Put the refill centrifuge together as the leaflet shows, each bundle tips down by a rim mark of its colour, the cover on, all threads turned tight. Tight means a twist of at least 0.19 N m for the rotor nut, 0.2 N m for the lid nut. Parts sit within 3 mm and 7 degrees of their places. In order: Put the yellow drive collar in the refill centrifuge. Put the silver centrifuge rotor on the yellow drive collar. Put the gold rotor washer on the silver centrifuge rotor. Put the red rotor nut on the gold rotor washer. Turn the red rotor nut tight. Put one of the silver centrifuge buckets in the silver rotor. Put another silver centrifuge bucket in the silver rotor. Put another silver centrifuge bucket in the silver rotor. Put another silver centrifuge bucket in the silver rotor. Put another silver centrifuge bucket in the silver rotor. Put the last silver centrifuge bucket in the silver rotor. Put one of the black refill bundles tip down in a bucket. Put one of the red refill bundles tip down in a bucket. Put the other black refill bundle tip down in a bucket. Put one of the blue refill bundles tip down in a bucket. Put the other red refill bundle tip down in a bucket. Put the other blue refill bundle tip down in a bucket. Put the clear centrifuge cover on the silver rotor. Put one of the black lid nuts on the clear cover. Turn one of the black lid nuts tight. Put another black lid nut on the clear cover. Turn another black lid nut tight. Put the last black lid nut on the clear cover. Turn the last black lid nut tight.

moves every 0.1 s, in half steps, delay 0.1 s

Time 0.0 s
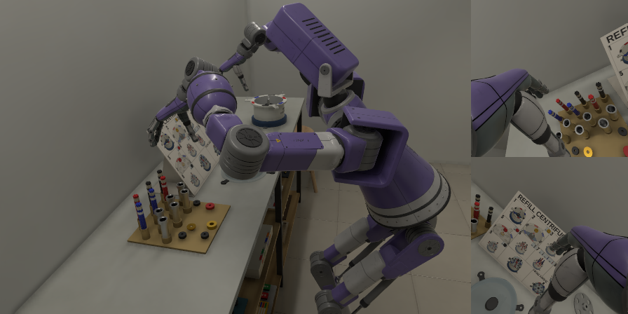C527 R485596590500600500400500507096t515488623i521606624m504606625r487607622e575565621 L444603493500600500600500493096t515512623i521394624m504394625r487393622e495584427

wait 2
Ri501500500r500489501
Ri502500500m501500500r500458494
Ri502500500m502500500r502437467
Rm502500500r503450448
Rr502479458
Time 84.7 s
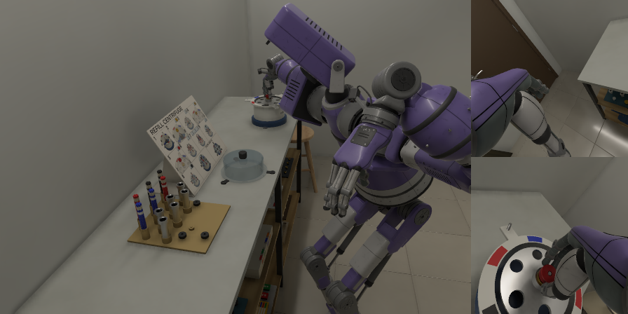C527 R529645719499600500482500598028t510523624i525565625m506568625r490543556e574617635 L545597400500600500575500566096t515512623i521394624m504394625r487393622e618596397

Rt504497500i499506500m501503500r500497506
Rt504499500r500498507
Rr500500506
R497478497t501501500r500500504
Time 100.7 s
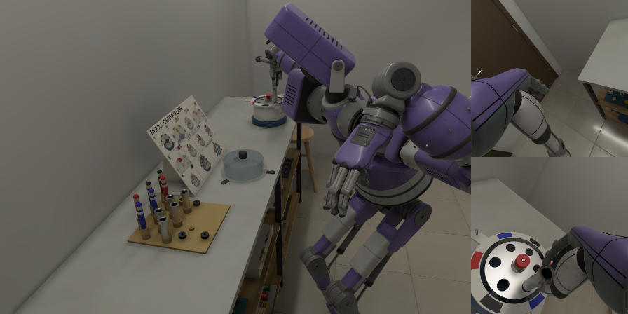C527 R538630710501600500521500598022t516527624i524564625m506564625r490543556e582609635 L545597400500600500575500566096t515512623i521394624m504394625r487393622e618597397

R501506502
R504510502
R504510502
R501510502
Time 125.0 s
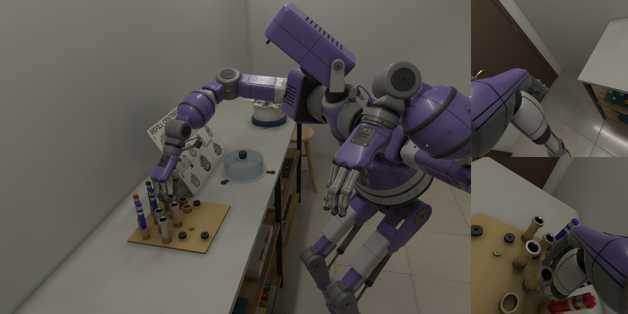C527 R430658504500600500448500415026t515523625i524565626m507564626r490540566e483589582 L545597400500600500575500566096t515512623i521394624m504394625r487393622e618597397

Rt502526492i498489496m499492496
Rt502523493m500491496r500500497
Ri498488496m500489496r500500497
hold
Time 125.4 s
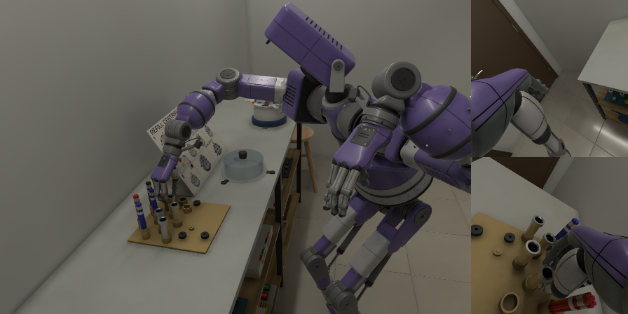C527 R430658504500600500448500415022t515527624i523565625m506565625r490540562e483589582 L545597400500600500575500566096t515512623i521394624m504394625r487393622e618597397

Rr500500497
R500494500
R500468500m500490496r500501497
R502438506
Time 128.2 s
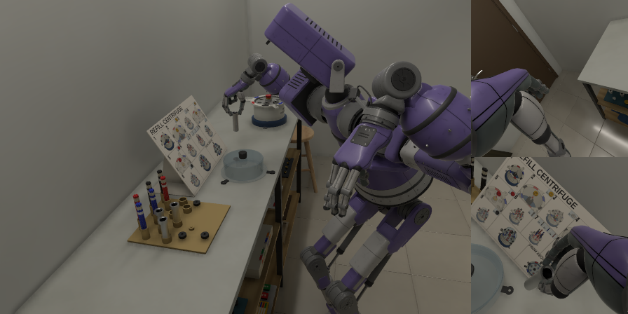C527 R487628616499600499400499501022t515527624i524564625m506564625r490542556e561631632 L545597400500600500575500566096t515512623i521394624m504394625r487393622e618597397

R549494597502526499500e559488496
R550494599502526499500e559480496
R550494599502524499500e550482495
R550494596502524499500
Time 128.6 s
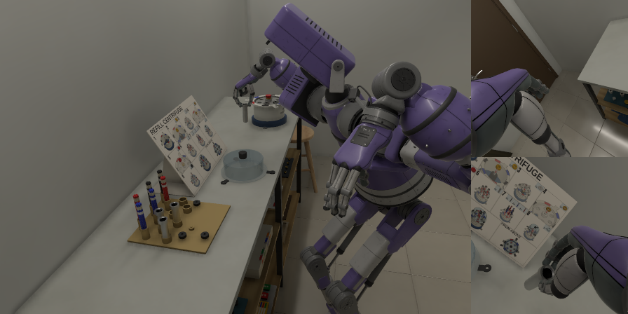C527 R498627638500600500402500520022t515527624i524564625m506564625r490542556e575629631 L545597400500600500575500566096t515512623i521394624m504394625r487393622e618597397

R550494596502526499500
R548494593502526499500
R548494593500526500500
R547494596500526500500
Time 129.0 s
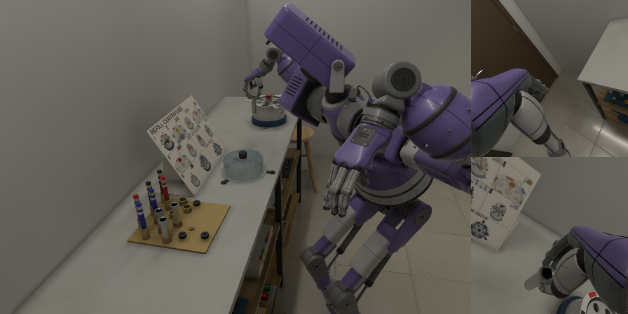C527 R509625659500600500408500539022t515527624i524564625m506564625r490542556e581627630 L545597400500600500575500566096t515512623i521394624m504394625r487393622e618597397

R549494597502526499500
R548494593502524499500
R548494593503524500500
R547494596503526500500
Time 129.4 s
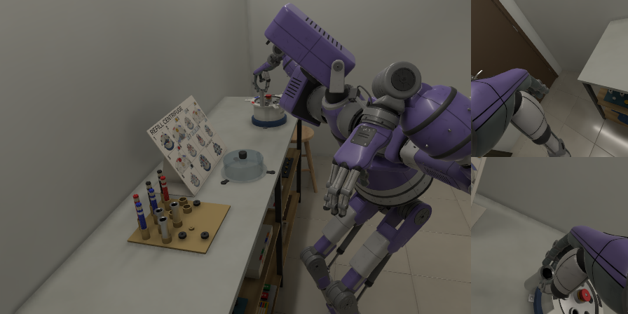C527 R520624680500600499417500556022t515527624i524564625m506564625r490542556e583624631 L545597400500600500575500566096t515512623i521394624m504394625r487393622e618597397

R547492596502526499500
R547494596502526499500
R546494594503526500500
R546496594503524500500
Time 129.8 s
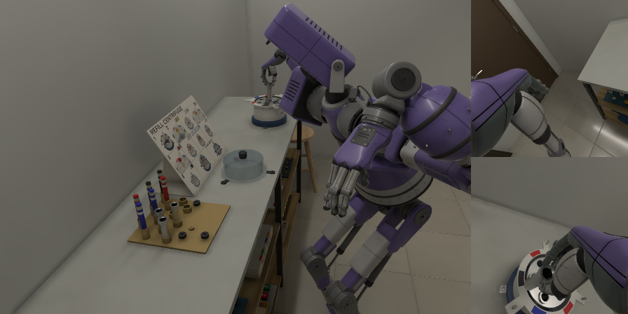C527 R531623701500600499429501571022t515527624i524564625m506564625r490542556e581617634 L545597400500600500575500566096t515512623i521394624m504394625r487393622e618597397

R545506593503524497500
R539520582503522497500
R526532557503516500500
R514536533503508500500
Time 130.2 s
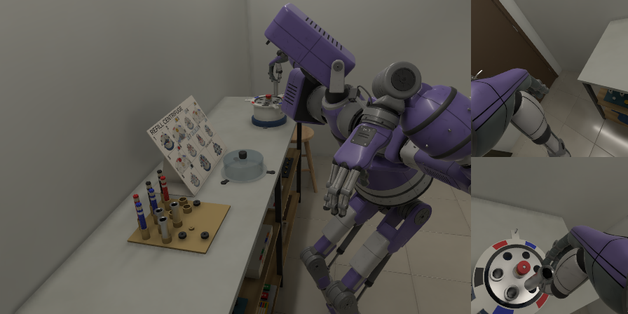C527 R541625719500600499442501581022t515527624i524564625m506564625r490542556e575607637 L545597400500600500575500566096t515512623i521394624m504394625r487393622e618597397

R504524515
hold
hold
hold
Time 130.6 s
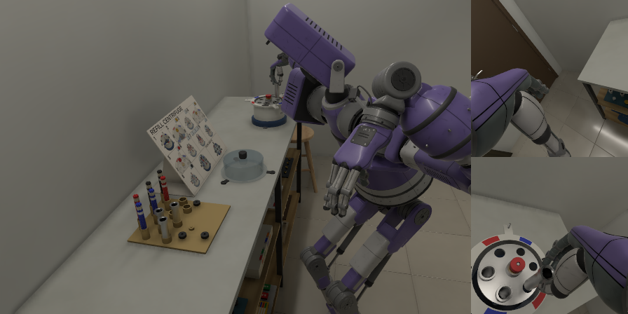C527 R542629722500600500444500583022t515527624i524564625m506564625r490542556e574607637 L545597400500600500575500566096t515512623i521394624m504394625r487393622e618597397

R500502500
R503506500
R504510502
R503512500
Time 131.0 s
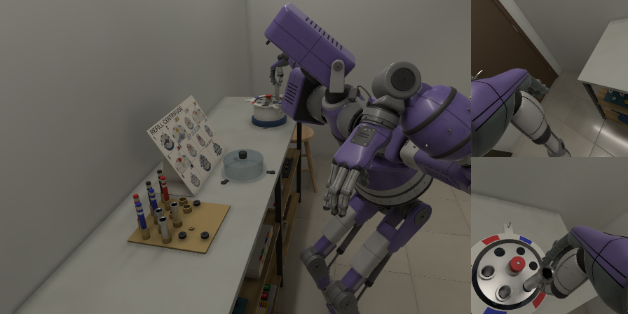C527 R542630722500600500444500583022t515527624i524564625m506564625r490542556e574608637 L545597400500600500575500566096t515512623i521394624m504394625r487393622e617597397

R500512500
R500510500
R500510500t503523493r500501500
R500510500
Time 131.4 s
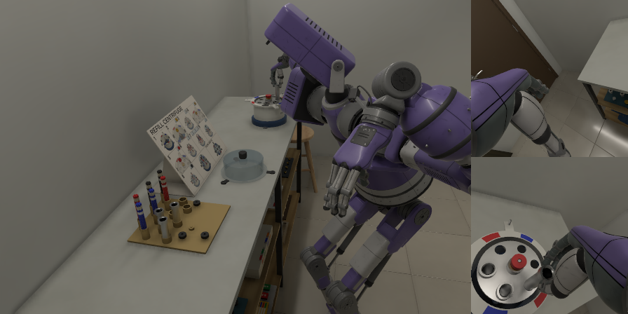C527 R542633722500600500444500583022t515527624i524564625m506564625r490542556e574609637 L545597400500600500575500566096t515512623i521394624m504394625r487393622e617597397

hold
hold
hold
R499520498500502497500
R497542500
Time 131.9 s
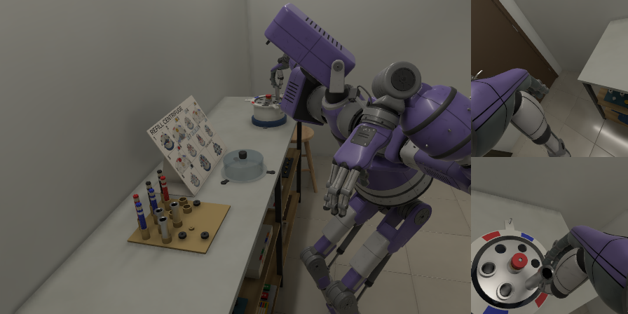C527 R542634722500600500444500583022t515527624i524564625m506564625r490543556e575610637 L545597400500600500575500566096t515512623i521394624m504394625r487393622e617597397

R498554501500500497500
R500554500
R502548499
R500538500
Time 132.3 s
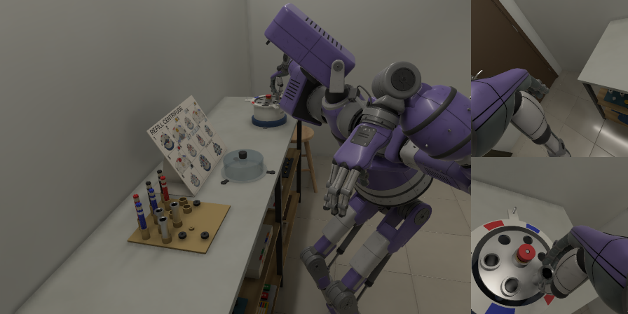C527 R542645722502600500444501583022t515527624i524564625m506564625r490543556e575616635 L545597400500600500575500566096t515512623i521394624m504394625r487393622e617597397

R500522500
hold
hold
hold
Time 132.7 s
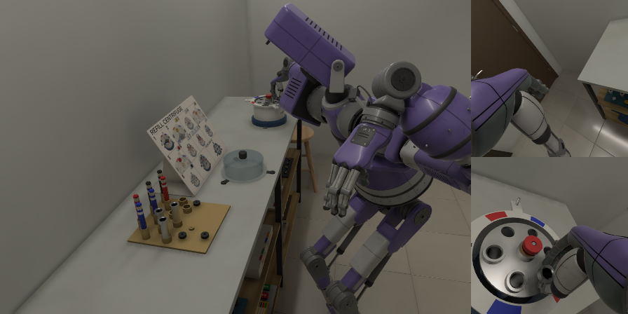C527 R542650722502600500444501583022t515527624i524564625m506564625r490543556e575619635 L545597400500600500575500566096t515512623i521394624m504394625r487393622e617597397

R500500500t501512497i499494498m500495498
Rt499500500i500499500m500499500
Rt500499500i500501500m500501500
Rt500499500i500502500m500502500
Rt500499500i500502500m500502500
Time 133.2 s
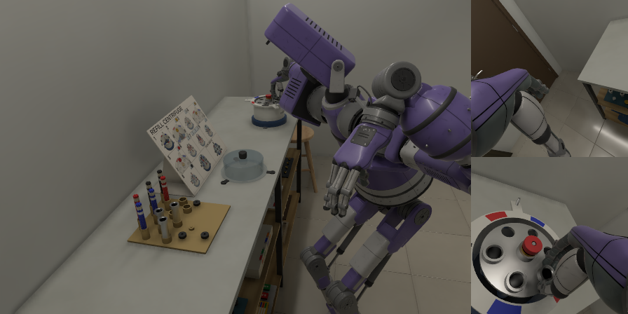C527 R542650722502600500444501583025t515525624i524565625m506565625r490543556e575619635 L545597400500600500575500566096t515512623i521394624m504394625r487393622e617597397

Rt500498500i500503500m500503500
Rt500496500i500505500m500505500r500498504
Rt500497500r500499505
Rm500503500r500499505
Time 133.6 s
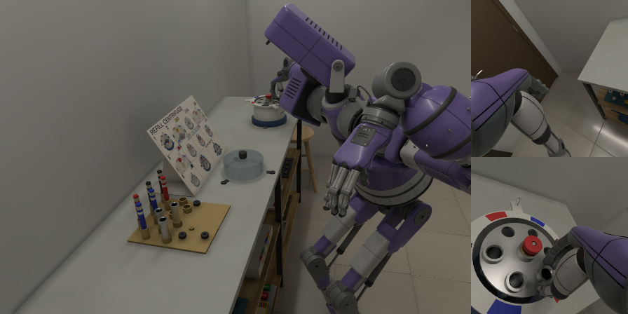C527 R542650722502600500444501583031t515523624i524569625m506569625r490543557e575619635 L545597400500600500575500566096t515512623i521394624m504394625r487393622e617597397

Rr500499505
R500488500r500499505
R500468500r500499504
R500452500
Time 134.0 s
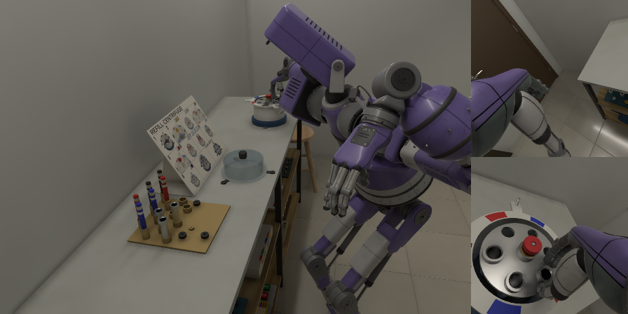C527 R542649722502600500444501583036t515521624i524572625m506572625r490541564e575619635 L545597400500600500575500566096t515512623i521394624m504394625r487393622e617597397

R499446498
R499450498
R500460500
R501474502
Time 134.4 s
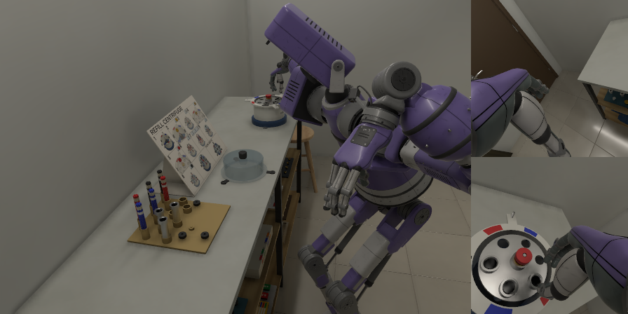C527 R542638722502600500444501583036t515521624i524572625m506572625r490540566e575613636 L545597400500600500575500566096t515512623i521394624m504394625r487393622e617597397

hold
hold
hold
R500500500 B501502500
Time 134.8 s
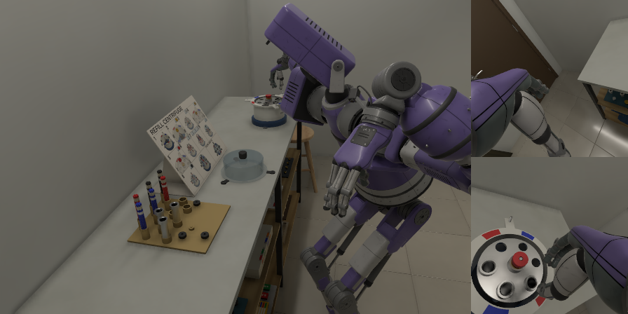C527 R542635722502600500444501583036t515521624i524572625m506572625r490540566e575611636 L545597400500600500575500566096t515512623i521394624m504394625r487393622e617597397

B505508500
B511516500
B516523500
B519528500
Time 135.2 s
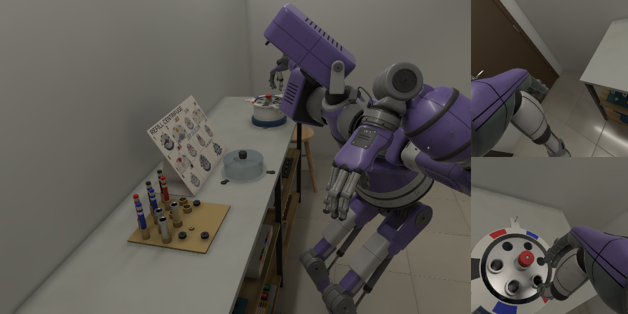C527 R541635717502600500444501583036t515521624i524572625m506572625r490540566e574611633 L544597395500600500575500566096t515512623i521394624m504394625r487393622e616597393

R499498498 B521530500
B521530500
B518526500
B514521500
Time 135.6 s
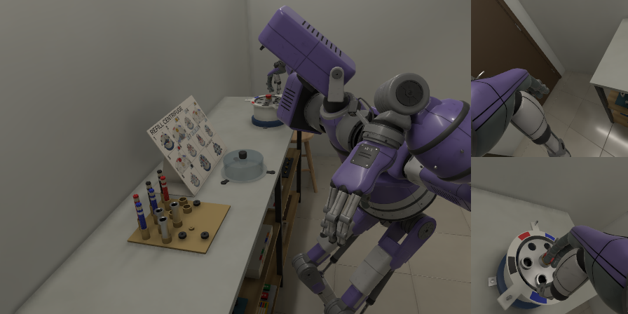C527 R536634702502600500444501583036t515521624i524572625m506572625r490540566e569611618 L539597379500600500575500566096t515512623i521394624m504394625r487393622e612597378

B509513500
hold
hold
hold
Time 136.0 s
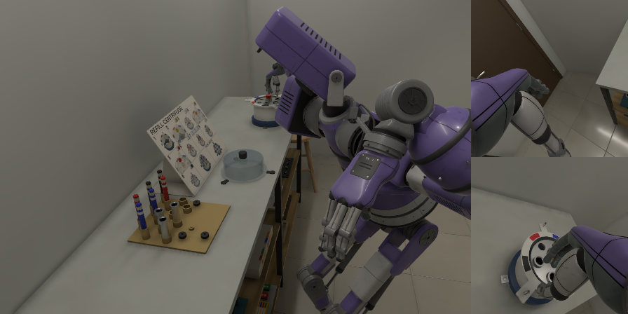C527 R534634696502600501444501583036t515521624i524572625m506572625r490540566e567611610 L537597374500600500575500566096t515512623i521394624m504394625r487393622e610597370

hold
hold
hold
hold
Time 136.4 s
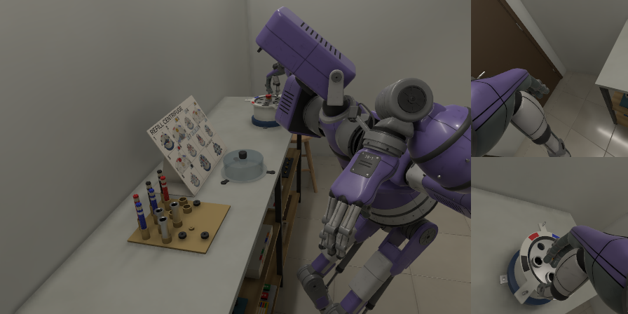C527 R535634696502600500444501583036t515521624i524572625m506572625r490540566e567611611 L537597374500600500575500566096t515512623i521394624m504394625r487393622e610597371

hold
hold
R481500474500496500500
R461502446500494500500
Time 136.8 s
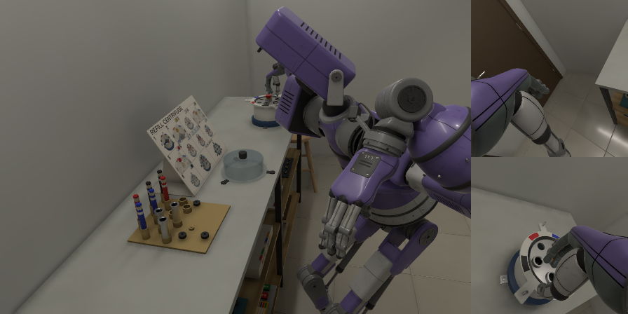C527 R534634696502600500444501583036t515521624i524572625m506572625r490540566e567611611 L537597374500600500575500566096t515512623i521394624m504394625r487393622e610597371

R449504428500492500500
R443506418498490501500
R439506413498488501500
R439506413498488501500
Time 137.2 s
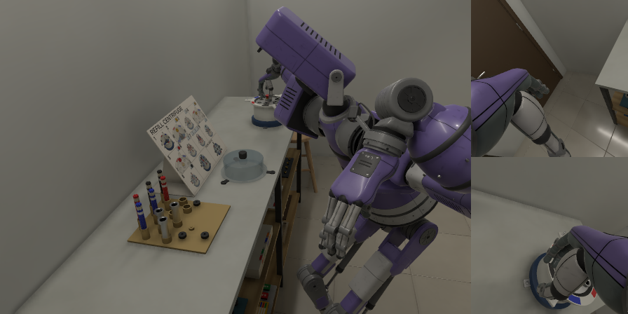C527 R523635680502600501439500579036t515521624i524572625m506572625r490540566e573621607 L537597374500600500575500566096t515512623i521394624m504394625r487393622e610597371

R440504414497490500500
R438504411497490500500
R441506412498490501500
R441506412498488501500
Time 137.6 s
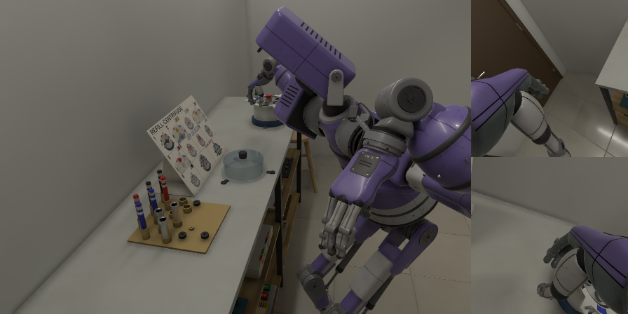C527 R509636661502600501433500574036t515521624i524572625m506572625r490540566e574627604 L537597374500600500575500566096t515512623i521394624m504394625r487393622e610597371

R442504413497488500500
R443504412497488500500
R445504411498490501500
R442504408498490501500
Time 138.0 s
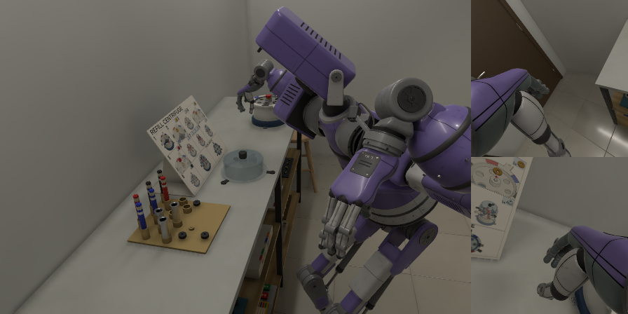C527 R497637641502600501427500568036t515521624i524572625m506572625r490540566e572631603 L537597374500600500575500566096t515512623i521394624m504394625r487393622e610597371

R447506409497488500500
R448506411497488500500
R448504408498490501500
R451504411498490501500
